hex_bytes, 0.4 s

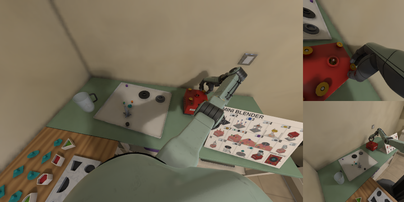R 429 569 598, 0 100 0, -33 0 94, 31, tips 19 31 149, 31 81 150, 8 81 150, -13 48 80. Base. Head -29 49. Camera 713, 0 76 65, 100 0 0

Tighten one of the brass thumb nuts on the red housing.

800800800800800800F5D7FD8A28008007958017FD7687FE800800800800800800800800
